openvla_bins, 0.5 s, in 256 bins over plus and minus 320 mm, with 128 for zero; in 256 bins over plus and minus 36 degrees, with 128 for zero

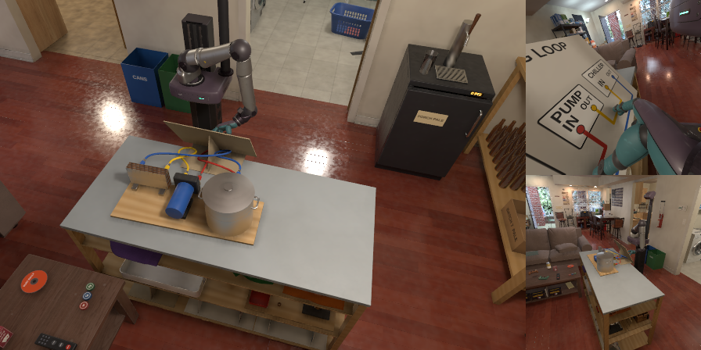R -227 -171 1818, -24 97 -10, -96 -22 14, 96, tips 15 -12 123, 24 106 124, 7 106 125, -10 40 66, -21 39 59. Base. Camera 1325, 4 -66 -75

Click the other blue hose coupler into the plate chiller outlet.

128 132 125 130 131 131 255 128 128 128 128 128 128 128 128 128 128 128 128 128 128 128 128 128 128
